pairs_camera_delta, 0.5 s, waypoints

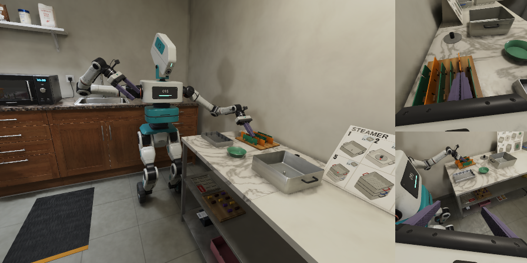R -400 -239 1137, 70 62 37, 2 50 -87, 128. L 404 31 1296, 36 83 -41, -85 12 -51, 2. Base. Camera 466, 5 -95 -31

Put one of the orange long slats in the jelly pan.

R: position x=+1 y=+0 z=+0 | L: position x=-36 y=-68 z=-22 rotation rx=-0.2 ry=+0.4 rz=-0.1 grip=-2 | base forward=+0 left=+0 turn_left=+0.0
